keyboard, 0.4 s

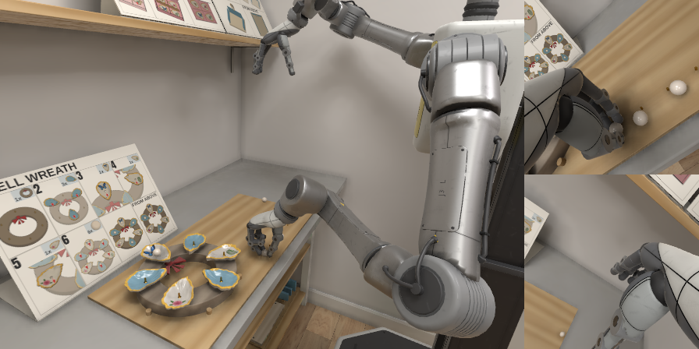R 35 25 1001, 0 100 0, -87 0 49, 104, tips 9 -10 133, 25 112 135, 7 113 135, -11 113 131. L 22 491 713, 0 100 -1, 86 0 -51, 10, tips 16 -36 134, 26 -62 135, 7 -63 134, -11 -43 68. Base. Camera 1336, 1 35 94, 100 -3 0

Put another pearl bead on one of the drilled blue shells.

L> a11 r54 s6 q2 x10 thumb -1 4 2 index 0 -2 2 middle 0 -1 2 ring 0 -1 -5
